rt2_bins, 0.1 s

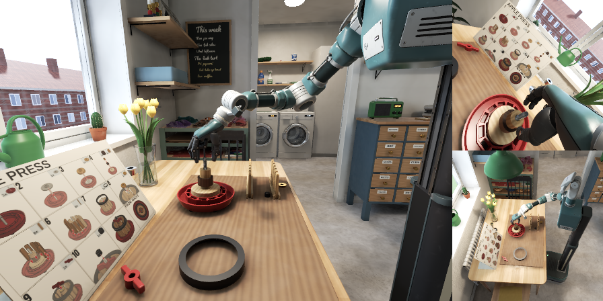R 554 -59 927, 4 1 -100, 85 52 3, 45, tips 15 17 125, 24 78 126, 6 77 125, -10 40 65, -22 39 59. Base. Camera 254 612 1136, 31 -92 -24, -95 -31 -1

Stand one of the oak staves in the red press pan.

0 116 121 135 128 128 121 170 128 132 128 128 124 128 128 124 128 128 128 128 128 128 128 128 128 128
